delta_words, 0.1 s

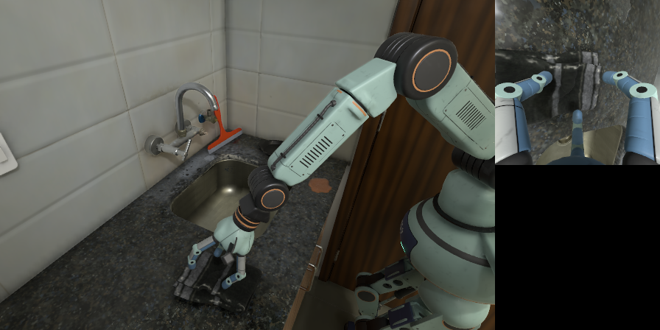R -70 578 403, -48 86 -15, -67 -26 70, 86, tips 0 -52 146, 44 25 147, -44 25 147. Camera 1480, 1 57 82, 100 -2 0

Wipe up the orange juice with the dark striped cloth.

R down 1 close 2t500500500i498499500m502499500
